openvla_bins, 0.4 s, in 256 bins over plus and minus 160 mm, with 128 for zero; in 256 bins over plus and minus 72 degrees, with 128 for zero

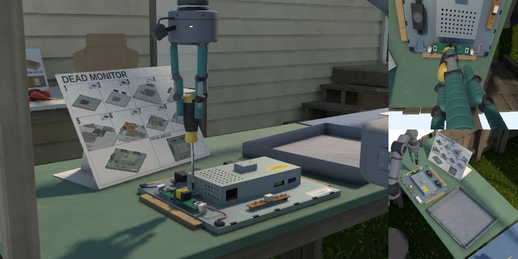R -2 -41 983, 0 98 20, 100 2 -9, 37. Base. Camera 362, 0 -98 -20

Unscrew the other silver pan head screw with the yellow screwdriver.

127 128 128 128 217 146 56 128 128 128
